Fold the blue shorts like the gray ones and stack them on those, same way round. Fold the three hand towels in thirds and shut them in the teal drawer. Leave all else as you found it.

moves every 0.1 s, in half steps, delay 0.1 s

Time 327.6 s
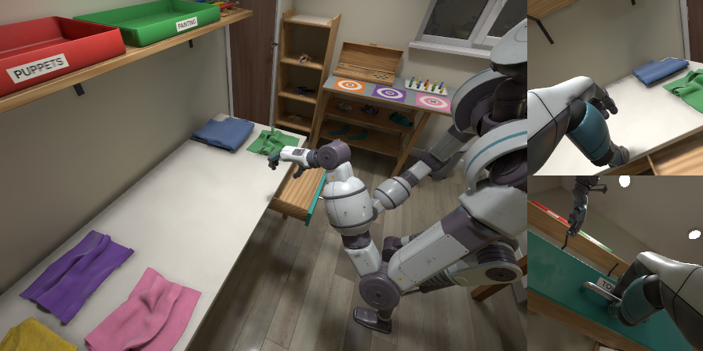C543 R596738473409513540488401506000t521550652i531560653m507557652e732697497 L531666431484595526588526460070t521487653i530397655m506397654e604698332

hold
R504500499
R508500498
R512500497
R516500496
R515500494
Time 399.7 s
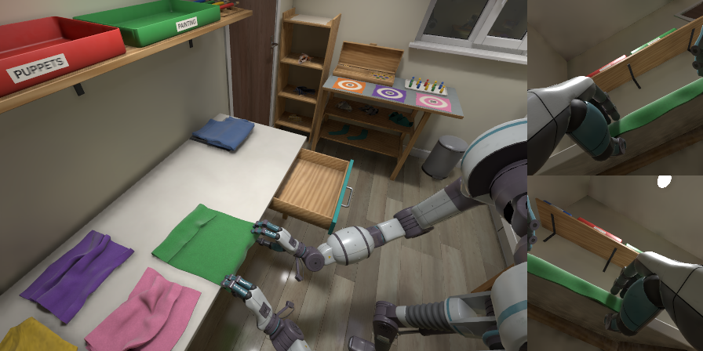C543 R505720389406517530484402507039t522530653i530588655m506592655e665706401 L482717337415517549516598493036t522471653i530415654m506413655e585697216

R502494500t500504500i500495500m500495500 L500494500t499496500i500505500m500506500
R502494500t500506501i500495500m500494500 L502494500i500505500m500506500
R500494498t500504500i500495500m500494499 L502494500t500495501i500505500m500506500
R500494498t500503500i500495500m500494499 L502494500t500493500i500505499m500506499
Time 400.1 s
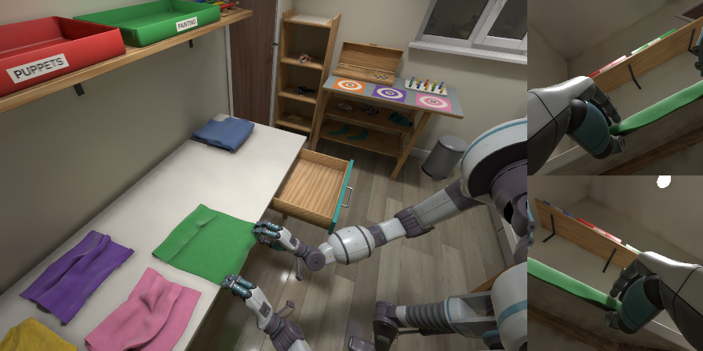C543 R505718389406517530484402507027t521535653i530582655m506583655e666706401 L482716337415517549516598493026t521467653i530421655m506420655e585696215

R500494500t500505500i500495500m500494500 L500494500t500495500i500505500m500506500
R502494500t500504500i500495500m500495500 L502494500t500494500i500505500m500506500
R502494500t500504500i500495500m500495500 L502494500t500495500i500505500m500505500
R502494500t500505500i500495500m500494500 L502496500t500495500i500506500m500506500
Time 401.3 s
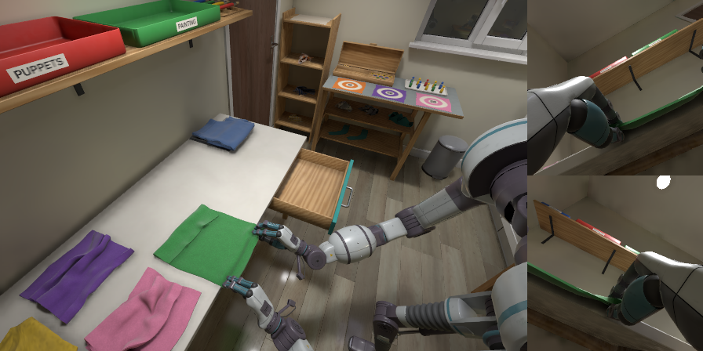C543 R506715388406517530485401507002t522544654i530568656m506566656e667706401 L483713337415517549516599493000t522454654i530435655m506436655e586696214

Rt503532487i498476490m501489494
Rt505540482i498470487m501486493 Li498527487
Lm503509495
Rt505535483i493475488
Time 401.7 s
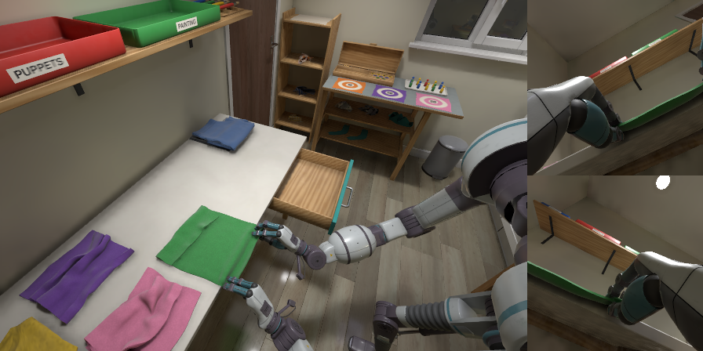C543 R506715388406516530485401507000t521550653i534565655m505564654e667706401 L483713337415517549516598493000t522454654i530437655m504442653e586696214

Rt506535483i496473487
hold
R499502504e507502494 L498496500
R499488504499500496500i497472487m502488494 L500484502500500498500
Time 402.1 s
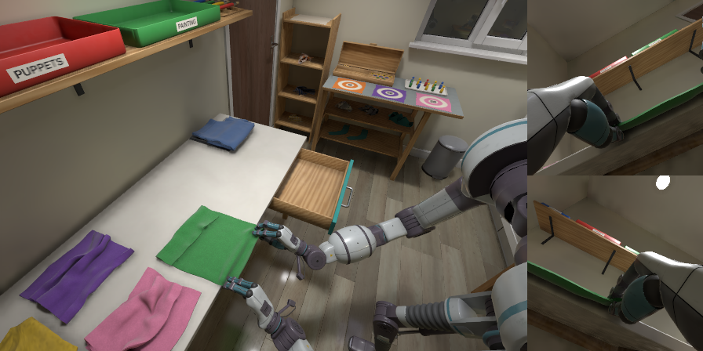C543 R506715388406516530485401507000t520550653i531565656m505563654e667706401 L483713337415517549516598493000t522454654i530437655m505441653e586696214

R500468506499500494500 L500468506
R498446509499500494500 L500448506499500496500e510498491
R496432507499500494500t506536483 L498436507497500495500e512498489
R493426506497500495500 L495432505496500493500e512498489
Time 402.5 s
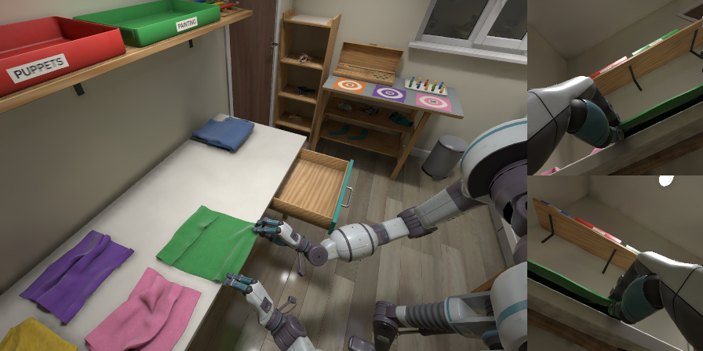C543 R505709389407520530482402508000t520550653i530564655m506563654e669706401 L482707338415519549517598492000t522454654i530437655m505441653e587696213

R491428504496500493500 L489432505499500494500e507498494
R487430505499500494500 L485432506499500494500
R484430508499500494500 L483432506497500495500
R482430511497500495500e489514455 L481430507497500495500
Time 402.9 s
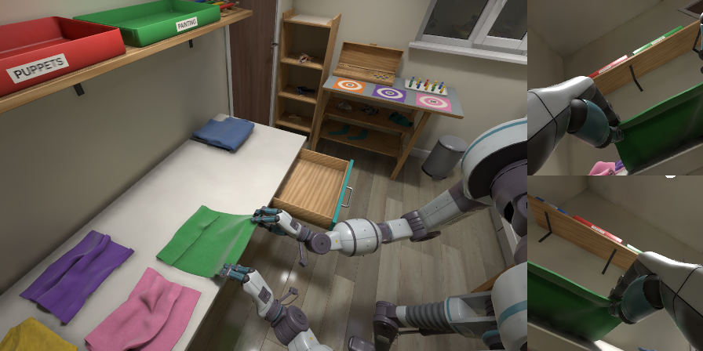C543 R503692391408525530477403510000t520550653i530565655m506563654e670708395 L480692339416525548523597490000t522454654i530437655m505441653e589696212

R480428509497500495500e483516442 L479428507499500494500
R480430509497500495500e476516438 L480428509499500494500
R480430509497500495500e470510464 L480430509499500494500
R482430509499500494500e464502497 L480430509496500493500
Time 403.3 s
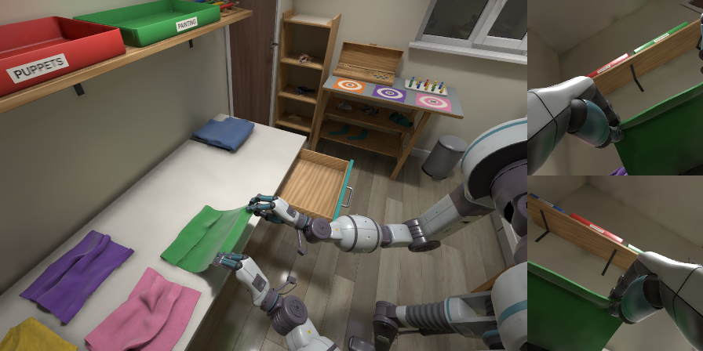C543 R498678393409530529472405512000t520550653i530565655m506563654e665711384 L476677341417529548527596488000t522454654i530437655m505441653e587697216

R482428509499500494500e461492533 L482428509497502495500e456484499
R484430508497500495500e460484560 L481426507497500495500e442472490
R483432506497500495500 L483430506499500494500e437468487
R485432506499500494500 L485430506499500494500e435466488
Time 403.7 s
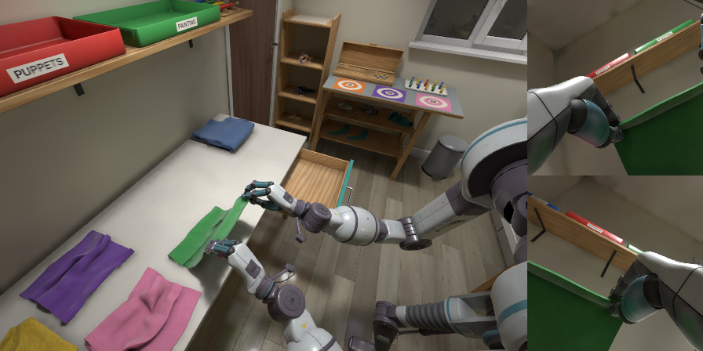C543 R494664394410534528469406514000t520550653i530565655m506563654e657708395 L472662343419534547531594486000t522454654i530437655m505441653e577693215

R485430506499500494500 L485430506e435462488
R485430506 L483428506497500497500
R485428506499500496500 L485428506497500497500
R485430506499498494500 L485430506499500494500
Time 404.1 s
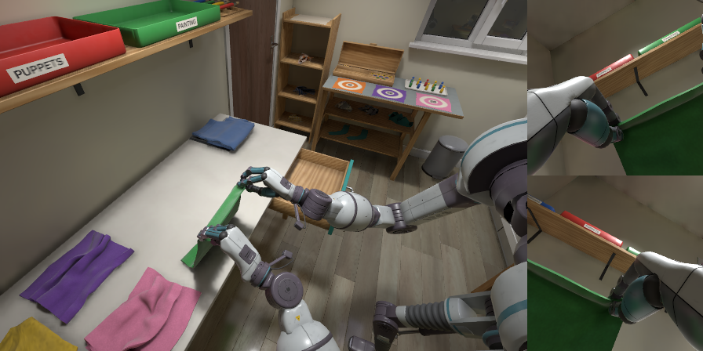C543 R491649396411537528466407515000t520550653i530565656m506563654e647702407 L469648345420537547534593485000t522454654i530437655m505441653e563685214

R487426505e446464555 L487428505e437456497
R489428507497500497500e446466549 L489428507499502496500e437452495
R493430504497500495500 L491428504497502497500
R494428501 L494428501497500495500
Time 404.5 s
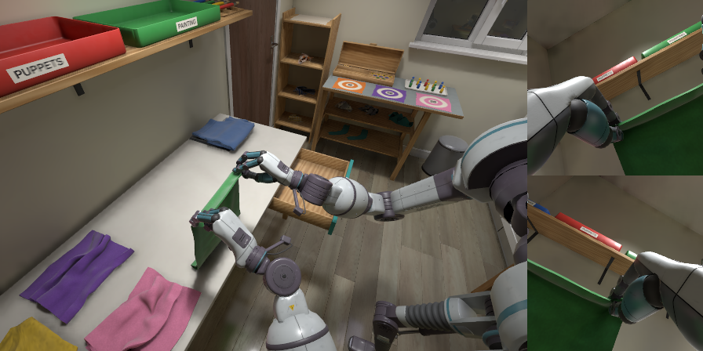C543 R489636397412540527464408516000t520550653i530565656m506563654e638697415 L466635346421539547536592484000t522454654i530437655m505441653e554678213

R498428500499500496500 L498428499
R502428500e454466528 L502428500e457458501
R504428499e456466528 L504428499e459458500
R507428496e458468523 L507428496e463460499
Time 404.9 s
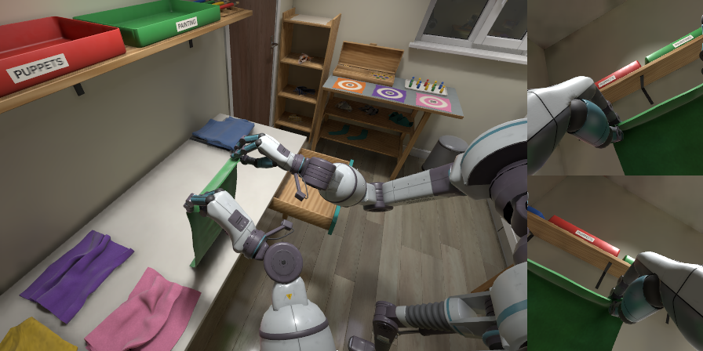C543 R488619397413542527461409517000t520550653i530565656m506563654e625689423 L466618346422542546538591483000t522454654i530437655m505441653e542668214

R509436496e461472518 L511434495
R509448496 L509446496
R508464498 L507464496
R504484499
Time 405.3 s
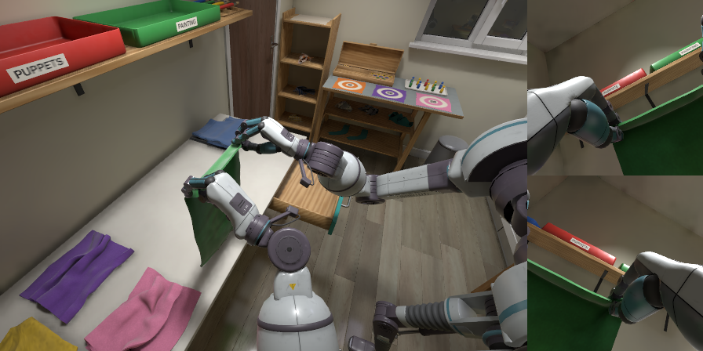C543 R490607396414542527461410517000t520550653i530565656m506563654e619684425 L468606345422542546538591483000t522454654i530437655m505441653e536662215

L500494500
R500500500
hold
hold
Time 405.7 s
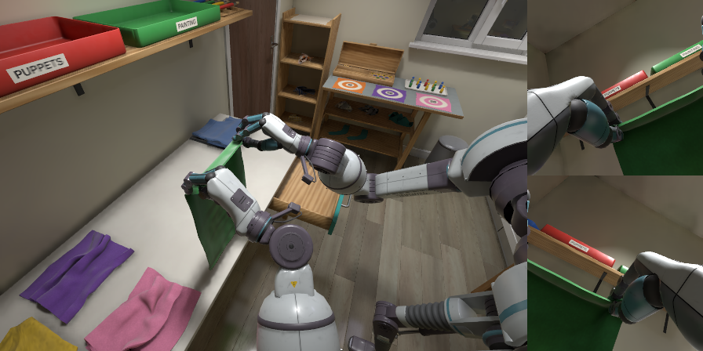C543 R490606396413542527461410517000t520550653i530565656m506563654e618684426 L468605345422542546538591483000t522454654i530437655m505441653e536662215

hold
hold
hold
hold
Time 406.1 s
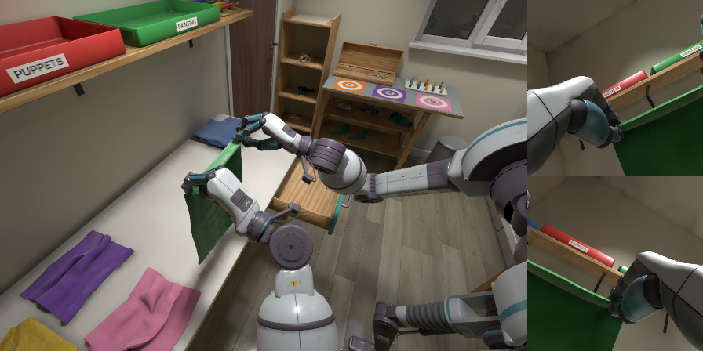C543 R490606396413542527461410517000t520550653i530565656m506563654e619684426 L468605345422542546538591483000t522454654i530437655m505441653e536662215

hold
hold
hold
hold
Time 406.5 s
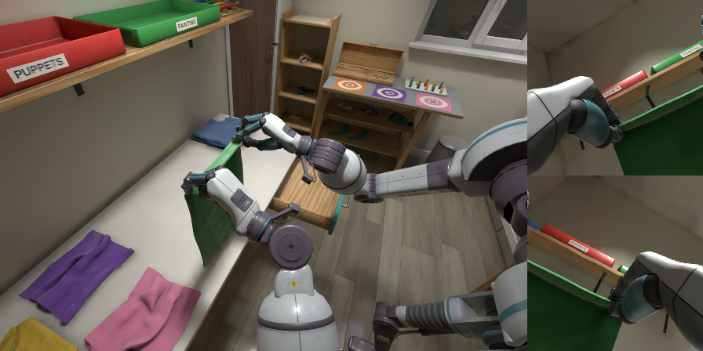C543 R490606396413542527461410517000t520550653i530565656m506563654e619684426 L468605345422542546538591483000t522454654i530437655m505441653e536662215

hold
hold
hold
hold
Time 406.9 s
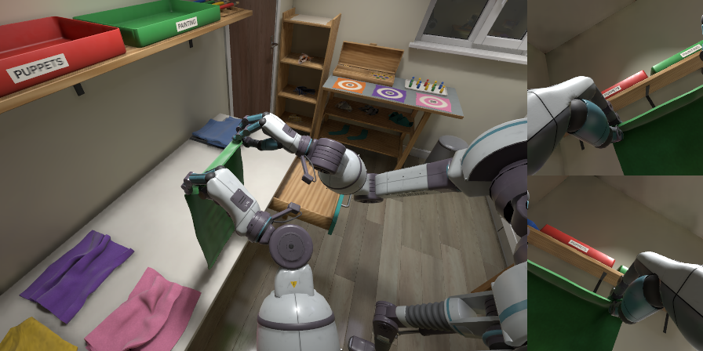C543 R490606396413542527461410517000t520550653i530565656m506563654e619684426 L468605345422542546538591483000t522454654i530437655m505441653e536662215

hold
hold
hold
hold
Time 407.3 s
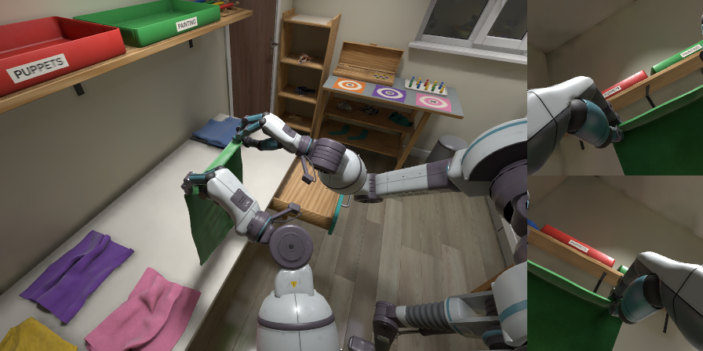C543 R490606396413542527461410517000t520550653i530565656m506563654e619684426 L468605345422542546538591483000t522454654i530437655m505441653e536662215

hold
hold
hold
hold
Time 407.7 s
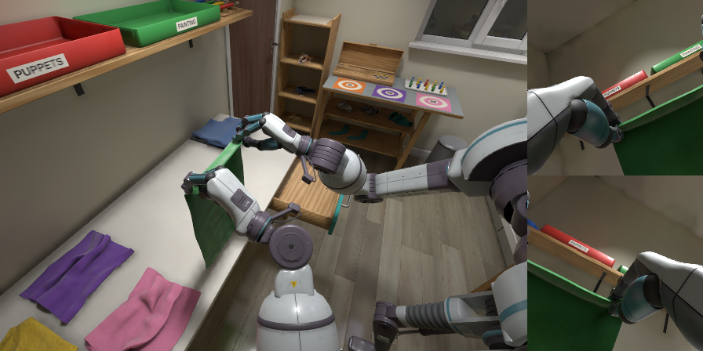C543 R490606396413542527461410517000t520550653i530565656m506563654e619684426 L468605345422542546538591483000t522454654i530437655m505441653e536662215

hold
hold
hold
hold
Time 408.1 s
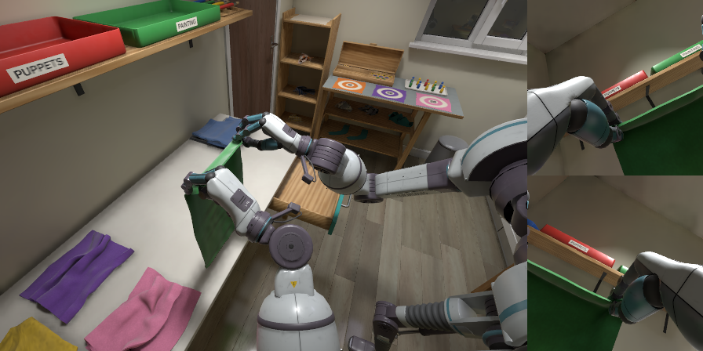C543 R490606396413542527461410517000t520550653i530565656m506563654e619684426 L468605345422542546538591483000t522454654i530437655m505441653e536662215

hold
hold
hold
hold
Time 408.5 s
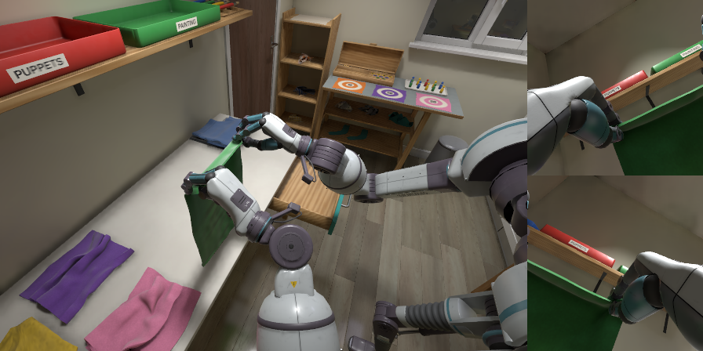C543 R490606396413542527461410517000t520550653i530565656m506563654e619684426 L468605345422542546538591483000t522454654i530437655m505441653e536662215

hold
hold
hold
R517500494 L516500492
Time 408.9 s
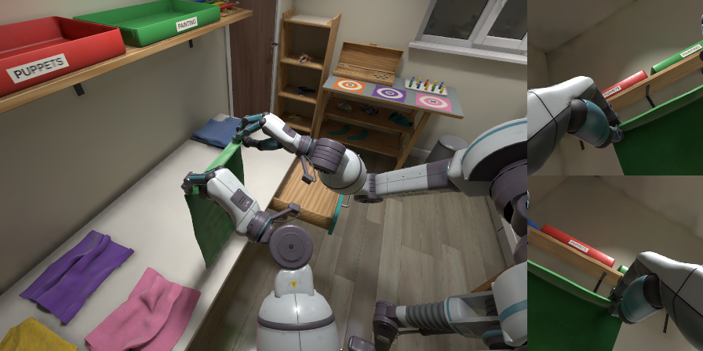C543 R490606396413542527461410517000t520550653i530565656m506563654e619684426 L468605345422542546538591483000t522454654i530437655m505441653e536662215

R535502485500500502500 L533502483500500502500
R554504478503500503500e534518497 L552504476501500504500e526508471
R561506474503500505500e542522495 L559506473501500506500e531510467
R560508476501500506500e544524493 L558510475503500505500e533512469
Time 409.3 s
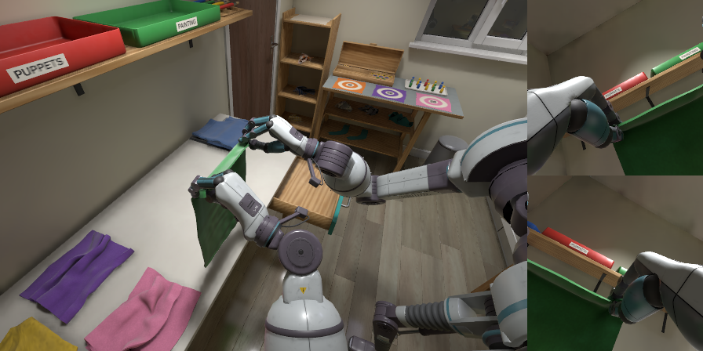C543 R498606393413541527463409516000t520550653i530565656m506563654e625687425 L475605341421540547537592483000t522454654i530437655m505441653e541664210

R550516479501500506500e544526487 L550518479503500503500
R543528483e553528482 L543528481501500504500
R539542484503500503500e562532478 L539542482501500504500
R533554485501502506500e574534475 L533556483501500504500
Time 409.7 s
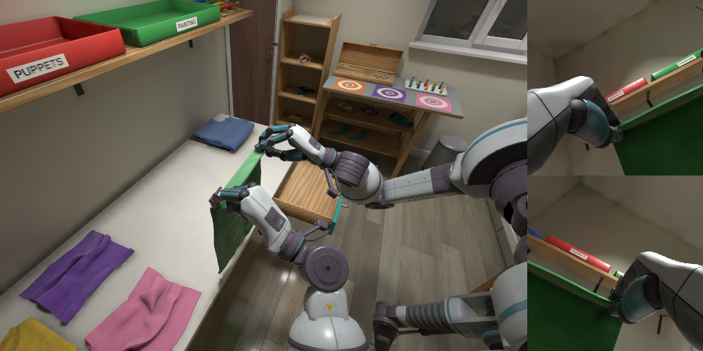C543 R507609389411537527466407515000t520550653i530565656m506563654e632691423 L485609337420537547534593485000t522454654i530437655m505441653e547666205

R524560490e572532473 L524562490501500504500
R502550500500500500500e544518485 L502550500500500500500
R478540510498500492500 L478540510499500494500
R450526523495500489500 L452526523496500491500
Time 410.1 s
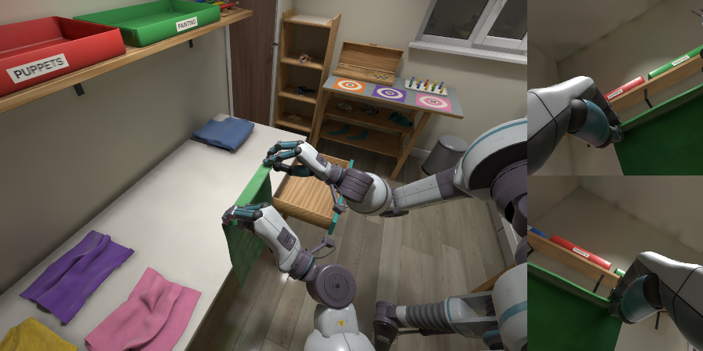C543 R512620386411535528468406514000t520550653i530565656m506563654e645697418 L490620335419535548532594485000t522454654i530437655m505441653e557672200

R435522529495500489500 L435524529495500487500
R435522529495500489500e461482516 L433522529495500489500
R442526525496500491500e469482516 L442526525496500491500
R450530523496500493500 L450530521496500491500
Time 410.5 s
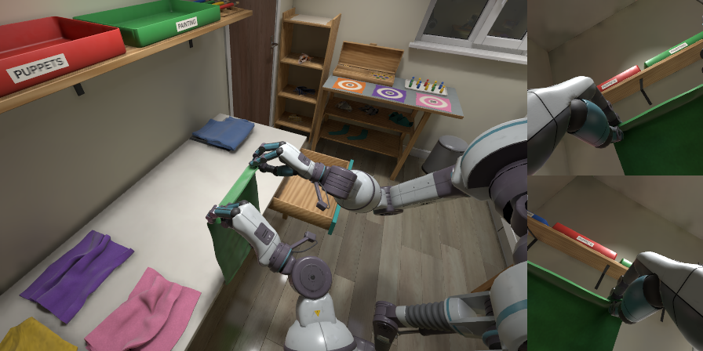C543 R499627392414543527460410518000t520550653i530565656m506563654e637694420 L476626341422543546539590482000t522454654i530436655m505441653e551672207

R454536520496500493500 L454536520496500493500e482498519
R454540520498500492500 L455540520498500492500e486500518
R453542518498500492500 L455544520498500492500
R455546520496500493500 L455544520496500493500
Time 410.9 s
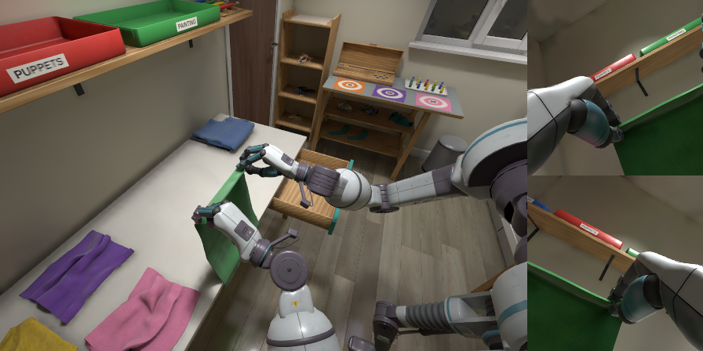C543 R489635397416548526456413519000t520550653i530565656m506563654e634693420 L467634345425548545545587481000t522454654i530437655m505441653e548672212

R457548519496498493500 L457546519497500495500
R457548519497498495500 L459546517497500495500
R459548519499500494500e487498499 L459550519498502492500e492506518
R459548517498500492500e485496500 L459548519498502492500e490502519
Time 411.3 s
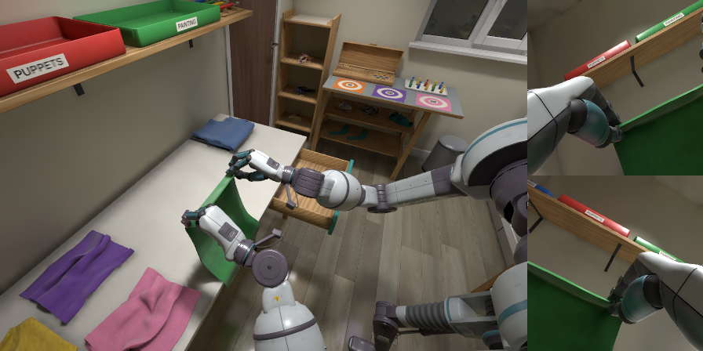C543 R481645401419553524452415521000t520550653i530565656m506563654e632693419 L458644349427553544548585478000t522454654i530437655m505441653e546674217

R457546517496500493500e484496500 L459550517497500495500e491504521
R457546519496500493500e481496497 L457546517497500495500e489504523
R457548519496500493500e481496497 L457546519496500493500e488502526
R455542520497500495500e479492497 L457542519498500492500e486500526
